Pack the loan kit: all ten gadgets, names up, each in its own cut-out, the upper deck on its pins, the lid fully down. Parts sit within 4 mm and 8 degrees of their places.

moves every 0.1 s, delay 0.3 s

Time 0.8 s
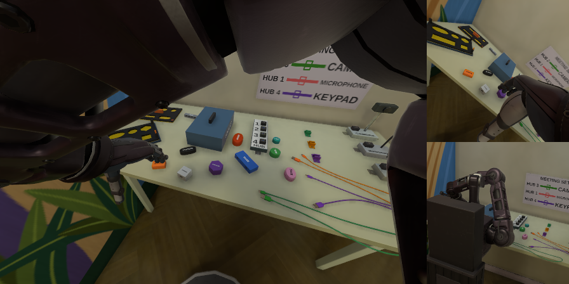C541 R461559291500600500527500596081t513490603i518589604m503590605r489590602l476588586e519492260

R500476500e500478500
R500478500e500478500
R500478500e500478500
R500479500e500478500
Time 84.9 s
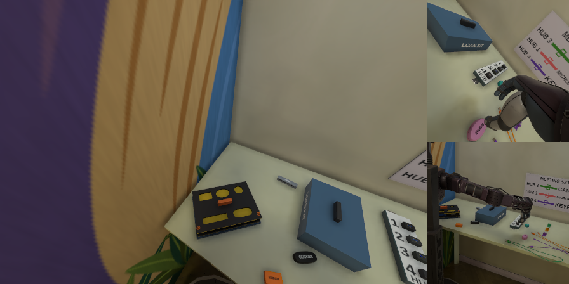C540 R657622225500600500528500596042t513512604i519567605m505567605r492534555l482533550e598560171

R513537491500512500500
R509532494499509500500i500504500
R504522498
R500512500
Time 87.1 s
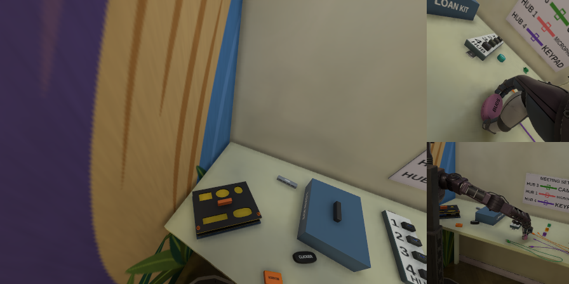C540 R663647220500600501554499584052t513508605i520572605m505572605r492534555l482533550e600571176

R499499501r500500498
R499494501r500500498l500500498
R499484501500498500500
R497471502500494500500m500493499r500500498l500500498
R495459504500489500500
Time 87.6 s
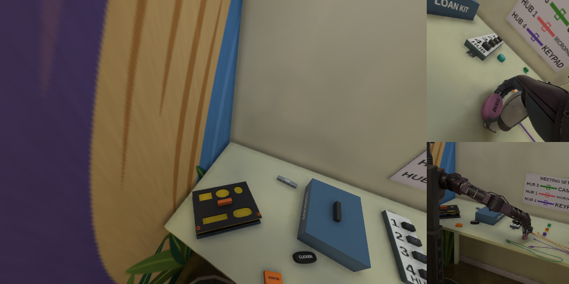C540 R663647220500600501554499584050t512508605i520571606m505571605r492534551l483534547e600571176

R490452507499485500500
R482449513500482500500r500501498l500501499
R472456520500481500500
R462467527500480500500
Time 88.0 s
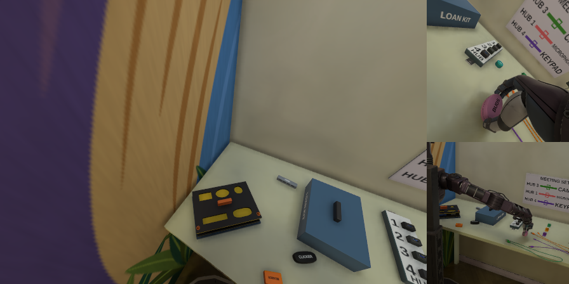C540 R663637220500600501548499588050t513508605i520571606m505570605r492534549l482533545e599566173

R455481532500480500500
R452492535500480501500
R451498536500481501500t502515498r499501499l500501499
R450500537500480501500
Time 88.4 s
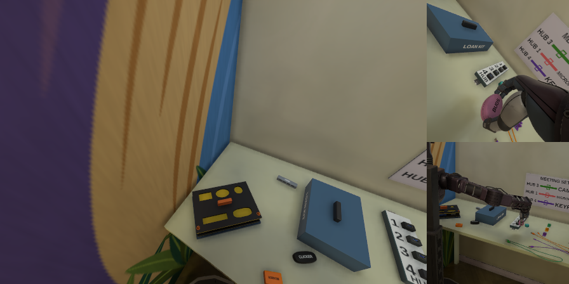C540 R653620227501600500524500597050t513508605i520571606m505570605r492535548l482534544e596559169

R449500537500480501500
R450500536500480501500
R450500536501481500500
R450500536501481500500
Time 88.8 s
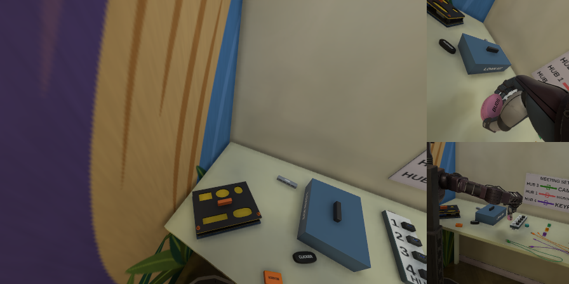C540 R634618240501600500497500600050t514509605i520571606m505571605r491535547l482535543e596557168

R450500536500480501500t500514499r500501500
R450500535500480501500
R450500535500480501500
R450499536500481500500
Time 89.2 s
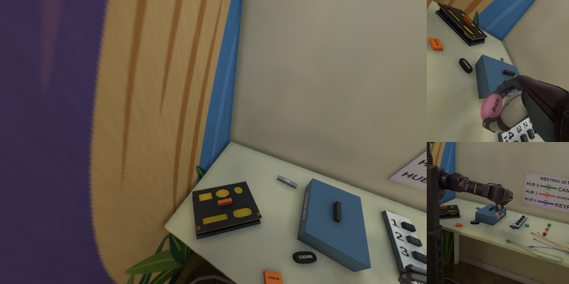C540 R614618254501600500471500596050t514509605i520571606m505571605r491536547l482535543e600555174

R450499536500481500500
R451500535500481500500
R450500535500480501500
R450499535500480501500
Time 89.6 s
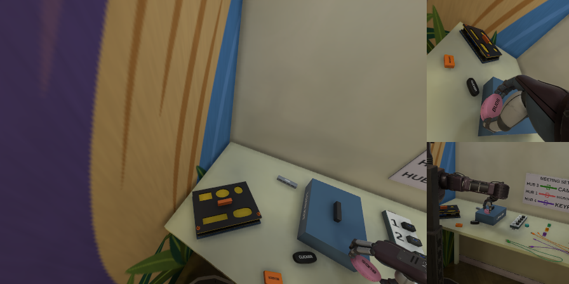C541 R595618267500600500446500584050t513508605i520571606m505570605r491536547l482535543e608555186

R450499535501480500500
R451499535501481500500e505503565
R451500534500481500500e499501568
R450499535500481500500e493500570
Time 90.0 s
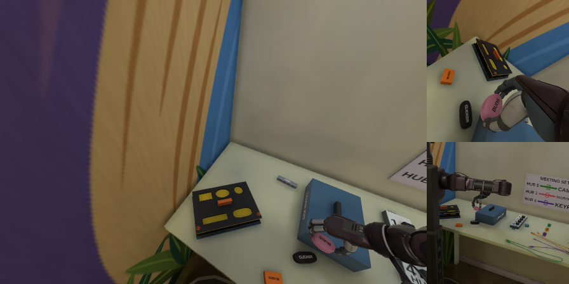C541 R575618281500600499425500566050t513508605i520571606m505570605r491536547l482535543e615557208

R450500534500481500500t499514498
R450499534501481500500
R451499534501481500500
R450499534501481501500
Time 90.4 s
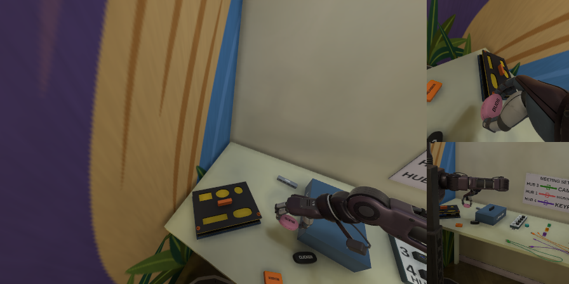C541 R556618294500600499410500544050t513508605i520571606m505570605r491536547l482535543e615558235

R450500534500480501500e463506558
R450500534500480500500e458504555
R451502534501481500500e453506551
R452506533501481500500
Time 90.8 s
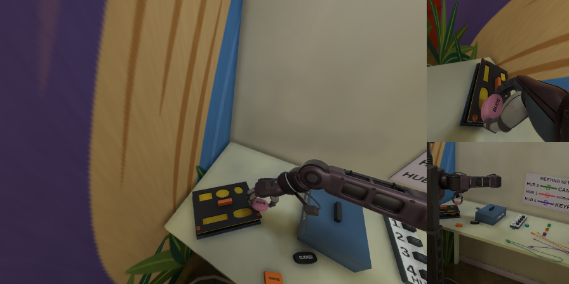C541 R536618308500600500402500519050t512508604i520571606m505571605r491536547l482535543e605560261

R458514528501483500500
R469524520501487500500t502514499
R481527512501492500500
R492522505
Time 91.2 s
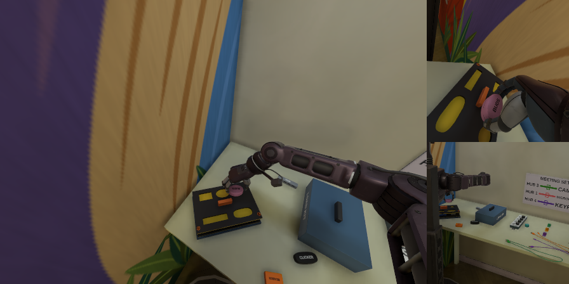C541 R517619322500600500400500492050t512508604i520571606m505571605r491536547l482535543e586563281

R497514501
R500507499
R499503499
hold
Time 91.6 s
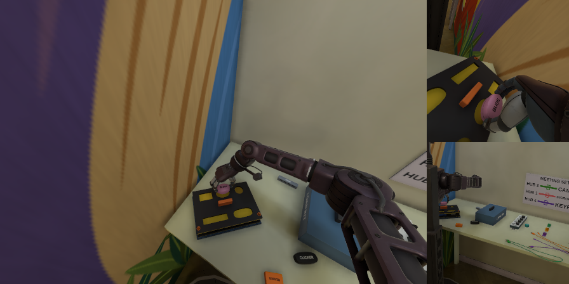C541 R509628327500600500402500479050t513508604i520571606m505570605r491536547l482535543e574571287

hold
hold
hold
hold
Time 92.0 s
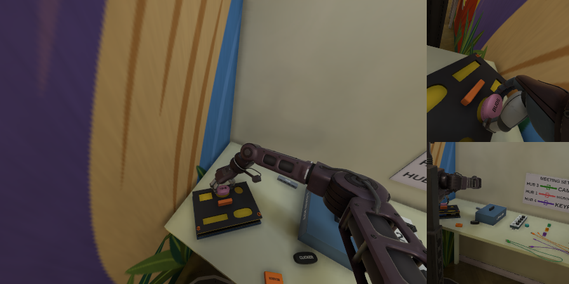C541 R509631327500600500402500479050t513508604i520571606m505570605r491536547l482535543e574572287

hold
hold
R500500498
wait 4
R499501498
R499503498
R499505498
R499505499
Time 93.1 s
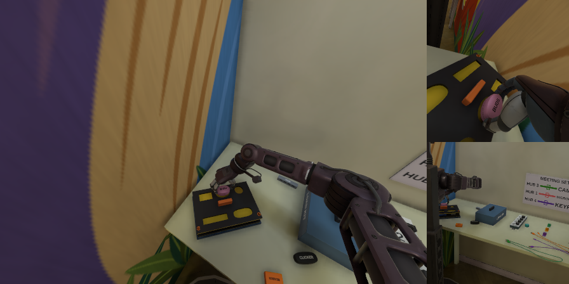C541 R509631327500600500402500479050t513508604i520571606m505570605r491536547l482535543e574572287

R499505499
R499504499
R499504499
R499504499t500515499i499493499m501494499
